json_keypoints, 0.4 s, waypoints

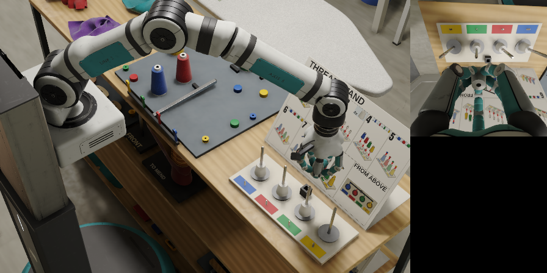R 494 -501 1029, 0 1 -100, 79 62 0, 24, tips 0 -18 147, 18 -5 146, 12 17 148, -13 17 147, -20 -6 146. Base. Camera -344 -1133 2259, 41 54 -74, 80 -61 0
{"arm": {"points": [494.2, -501.9, 1149.3, 477.0, -514.4, 1029.2, 511.4, -487.4, 1029.4], "thumb": [0.0, -18.3, 147.4], "index": [17.8, -5.2, 146.3], "middle": [11.7, 16.9, 147.5], "ring": [-12.6, 16.6, 147.0], "little": [-19.5, -5.9, 146.1]}, "base": [0.0, 0.0, 0.000]}

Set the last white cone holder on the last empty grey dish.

{"arm": {"points": [473.7, -594.7, 1137.5, 462.3, -603.4, 1017.5, 485.0, -585.6, 1017.6], "thumb": [0.0, -5.4, 140.8], "index": [4.1, -1.4, 138.5], "middle": [-0.1, 2.7, 137.6], "ring": [-1.6, 2.6, 137.2], "little": [-7.4, 0.9, 139.1]}, "base": [0.0, -0.2, 0.000]}
